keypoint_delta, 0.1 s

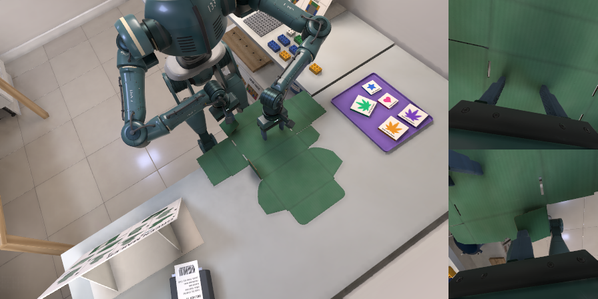R -102 916 591, 17 98 9, -84 20 -51, 0. L 64 950 529, 4 100 -7, -86 0 -52, 72. Base. Camera 1765, -13 89 44, 99 14 0

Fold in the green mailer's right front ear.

R515461504495502497487502492 L501509501535500521466500481 B500500500
